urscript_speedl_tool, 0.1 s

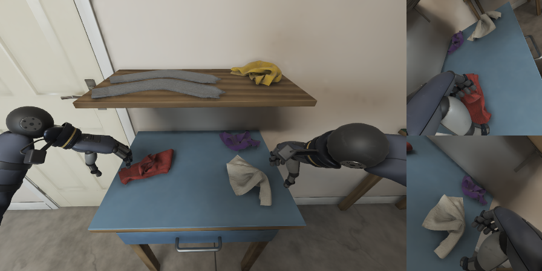R 225 367 294, 0 100 0, -9 0 100, 61, tips 15 9 125, 21 85 126, 4 85 125, -12 85 122, -28 87 109. L -286 390 329, 0 100 0, -90 0 -43, 69, tips 15 -5 124, 21 -89 125, 4 -89 126, -12 -90 122, -28 -92 108. Base. Head 0 38. Camera 1308, 0 62 79, 100 0 0

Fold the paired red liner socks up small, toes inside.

speedl(in_tool([0.000, 0.000, 0.000, 0.00, 0.00, 0.00]), a=5) # right
rq_move(94) # right
set_thumb([0.000, 0.000, 0.000]) # right
set_index([0.000, 0.000, 0.000]) # right
set_middle([0.000, 0.000, 0.000]) # right
set_ring([0.000, 0.000, 0.000]) # right
set_little([0.000, 0.000, 0.000]) # right
speedl(in_tool([0.024, -0.131, 0.051, 0.10, -0.20, 0.26]), a=5) # left
rq_move(82) # left
set_thumb([-0.001, -0.027, 0.000]) # left
set_index([0.000, 0.027, 0.000]) # left
set_middle([0.000, 0.024, 0.000]) # left
set_ring([0.000, 0.028, 0.000]) # left
set_little([0.000, 0.025, 0.004]) # left
set_base([0.000, 0.000, 0.00])
set_head([0.00, 0.00])
